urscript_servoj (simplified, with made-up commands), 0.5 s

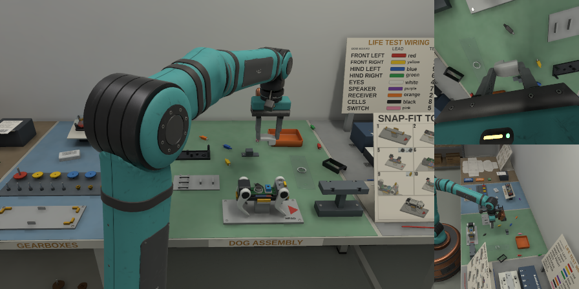R joints 13 5 94 0 80 -30, 692 -148 157, 1 0 -100, -29 96 0, 49. Camera -208 -238 616, 84 24 -48, 27 -96 0
servoj([0.2315, 0.0857, 1.6489, 0.0046, 1.3986, -0.5215])
rq_move(142)

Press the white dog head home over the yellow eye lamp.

servoj([0.3994, -0.0856, 1.8372, -0.0002, 1.3873, -0.6883])
rq_move(153)
